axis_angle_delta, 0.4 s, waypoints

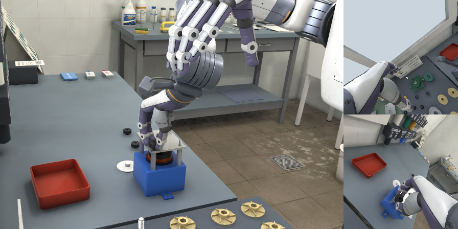R 547 -143 140, -1 -1 -100, 25 -97 1, 17, tips 14 31 124, 24 62 125, 6 63 125, -10 43 56, -22 42 51. L 571 117 391, 0 0 -100, -100 0 0, 96, tips 15 12 123, 21 -106 124, 4 -106 125, -13 -107 122, -28 -104 102. Base. Camera 819 528 505, -39 -84 -38, -92 39 6

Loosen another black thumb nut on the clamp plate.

right position: 0.1 -0.1 0.1; rotation: 0.01 0.00 1.00 53.7; gripper: 0.2; thumb: 0.5 2.2 -0.8; index: -0.2 -1.1 -0.4; middle: -0.1 -0.9 -0.4; ring: 0.0 0.0 0.0; little: 0.1 -0.1 0.1
left position: 0.1 -0.1 0.0; rotation: 0.83 0.54 0.15 0.1
base: 0.0 0.0 0.0
